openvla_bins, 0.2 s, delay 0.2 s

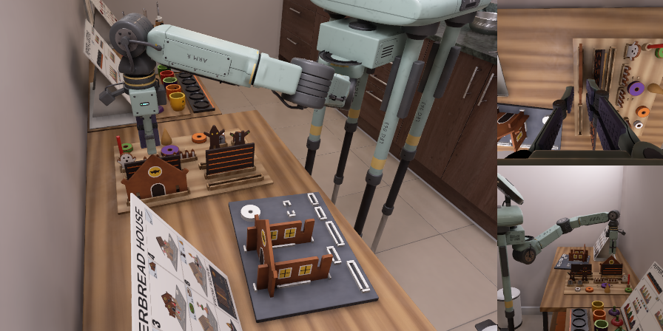R -229 -51 806, -3 81 59, -33 -56 76, 21. Base. Camera 618, 3 -81 -59

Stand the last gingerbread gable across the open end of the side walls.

127 143 139 128 128 128 45 128 128 128
